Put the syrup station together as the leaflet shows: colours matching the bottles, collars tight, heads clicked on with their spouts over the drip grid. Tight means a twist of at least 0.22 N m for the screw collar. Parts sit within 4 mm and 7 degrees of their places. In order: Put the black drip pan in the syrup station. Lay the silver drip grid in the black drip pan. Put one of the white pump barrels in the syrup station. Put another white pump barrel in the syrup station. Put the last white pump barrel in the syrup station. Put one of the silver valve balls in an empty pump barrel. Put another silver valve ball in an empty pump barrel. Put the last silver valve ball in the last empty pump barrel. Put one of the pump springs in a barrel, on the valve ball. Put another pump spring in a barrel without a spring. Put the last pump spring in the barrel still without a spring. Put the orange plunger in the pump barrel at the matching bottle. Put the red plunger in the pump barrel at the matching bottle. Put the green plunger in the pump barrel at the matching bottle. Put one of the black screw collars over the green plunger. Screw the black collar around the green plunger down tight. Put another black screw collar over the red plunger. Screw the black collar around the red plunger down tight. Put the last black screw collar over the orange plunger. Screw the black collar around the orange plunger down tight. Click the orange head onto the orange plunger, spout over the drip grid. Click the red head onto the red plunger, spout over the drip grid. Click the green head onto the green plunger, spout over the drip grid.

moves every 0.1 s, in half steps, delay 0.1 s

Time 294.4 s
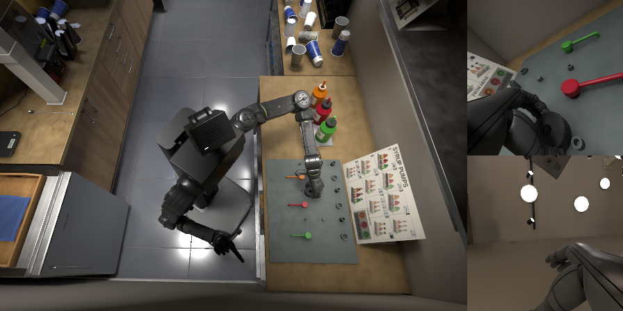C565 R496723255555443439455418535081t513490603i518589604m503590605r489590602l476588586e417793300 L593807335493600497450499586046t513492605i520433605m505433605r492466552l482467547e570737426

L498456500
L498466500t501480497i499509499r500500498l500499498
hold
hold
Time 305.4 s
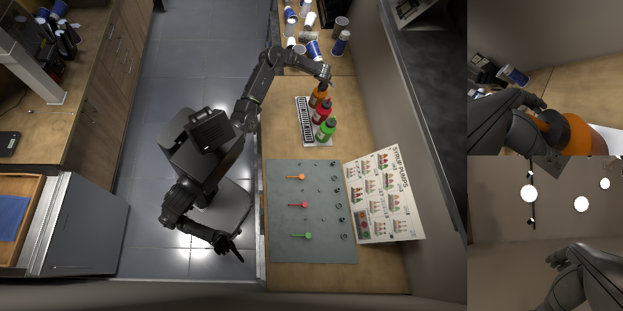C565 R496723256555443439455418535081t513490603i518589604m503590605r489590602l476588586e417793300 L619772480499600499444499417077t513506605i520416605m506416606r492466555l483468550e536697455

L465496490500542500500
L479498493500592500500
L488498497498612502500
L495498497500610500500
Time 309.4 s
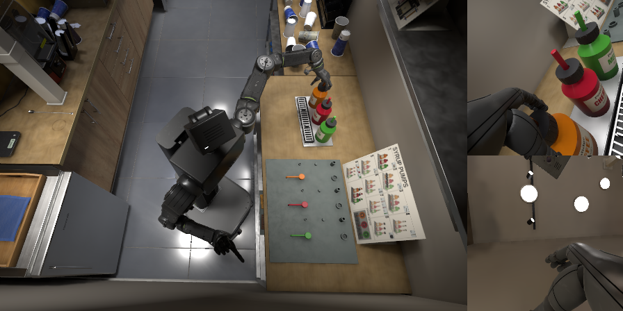C565 R496723256555443439455418535081t513490603i518589604m503590605r489590602l476588586e417793300 L615772478500600500412500548076t513506605i520419606m506416605r492466555l483468550e528719462

L515496505m499507501
L533498507500492500500
L533498507502454500500
L520498504502410500500m499503500
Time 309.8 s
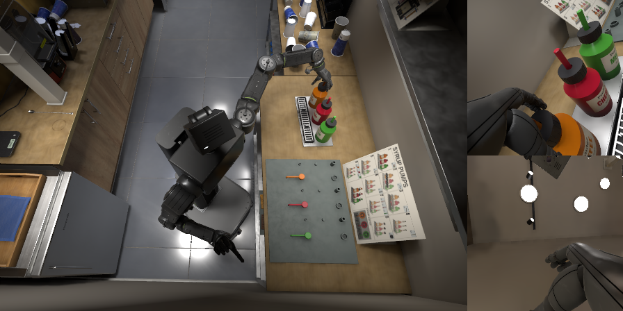C565 R495723256555443439455418535081t513490603i518589604m503590605r489590602l476588586e417793300 L617772479499600499412500548076t513506605i519416606m506419606r491467555l482468550e532720461

L504494501502384498500m500496500r500499500
L497490495501380494500m500494500
L500490490499384494500
L503496488499386496500m500497499
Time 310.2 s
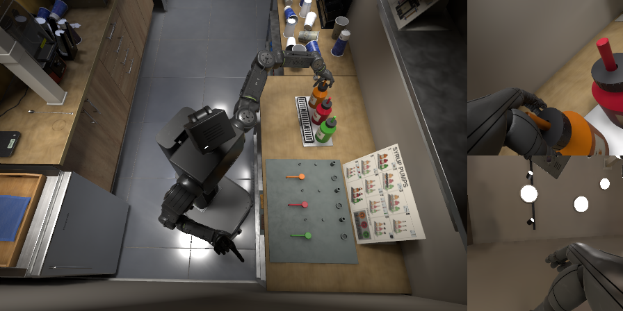C565 R495723256555443439455418535081t513490603i518589604m503590605r489590602l476588586e417793300 L619773481497600500400497491076t513506605i519416606m505419606r491466555l482468550e527709462

L504498491499384496500
L503500495500376498500
L497498497501382496500
L477496493502418498500
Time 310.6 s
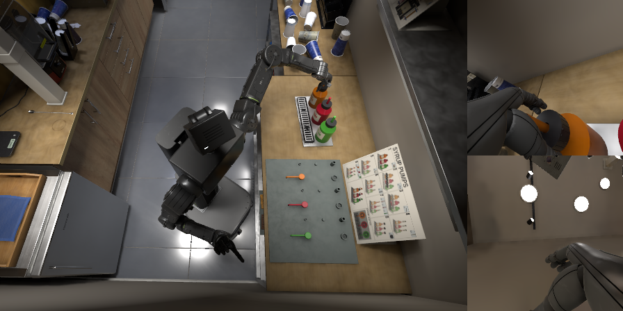C565 R496723256555443439455418535081t513490603i518589604m503590605r489590602l476588586e417793300 L619772479499600499430498429077t513506605i519416606m505416605r491466555l482468550e533698457

L462496488502472498500
L466496488500542500500e452474512
L479496493500592500500
L488498497500614502500
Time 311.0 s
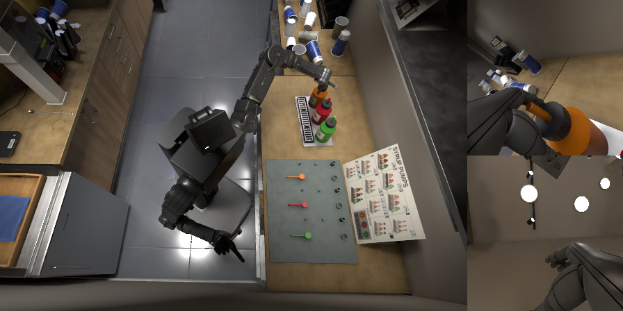C565 R496723256555443439455418535081t513490603i518589604m503590605r489590602l476588586e417793300 L615772478500600500451500413078t513506605i520414605m505416605r491466555l482468550e534696456

L495498497500614500500i501505501
L497498497500610500500i502508503
L497496497500606498500i502511503m501504501
L495498497500608500500i502512503m501506501
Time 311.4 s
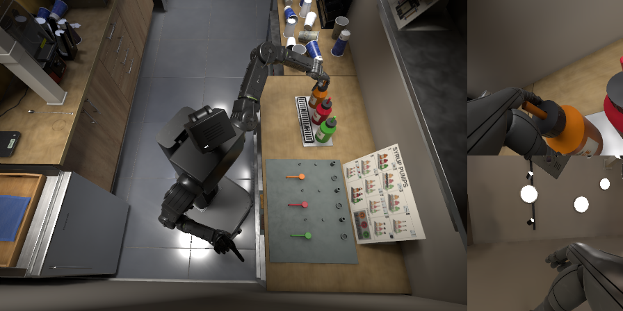C565 R496723256555443439455418535081t513490603i518589604m503590605r489590602l476588586e417793300 L615773479498600500408498461080t513506605i519408603m504411604r491466555l482468550e525698459

L495500497498618500500i501512503m501508502
L498500500498624500500i500510502m501509501
L516500503497594497500i499508502m501510502
L533500507498544498500m500510501
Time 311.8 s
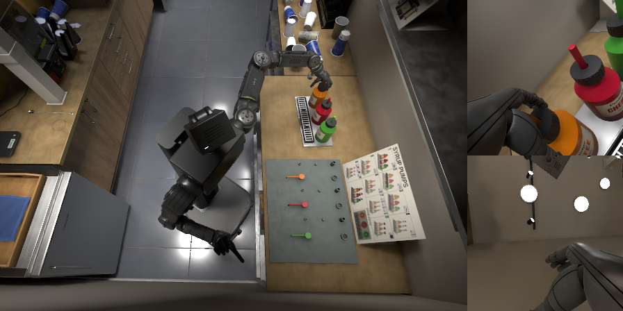C565 R495723255555443439455418535081t513490603i518589604m503590605r489590602l476588586e417793299 L615772478498600501404498527078t513506605i521418606m506412605r491466555l482468550e524715463

L531500507500470500500i499500500
L518498504502414500500i499495499m499500500
L502494500500384498500i500494499m500496500
L499490496501380496500i500495499m500495499
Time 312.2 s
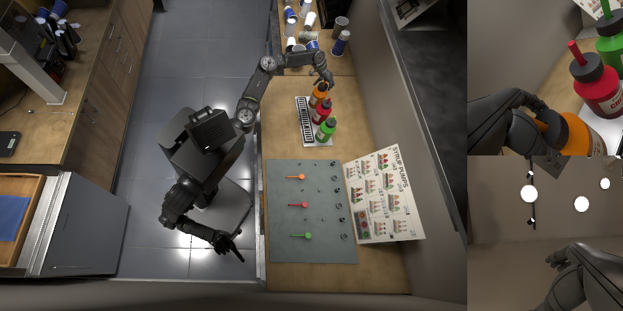C565 R496723256555443439455418535081t513490603i518589604m503590605r489590602l476588586e417793300 L619773480497600500404498528072t513506605i520421606m506421606r491466555l482468550e530718461

L500490492499384494500
L504494491499386496500
L504498491501384496500
L503498495501376496500
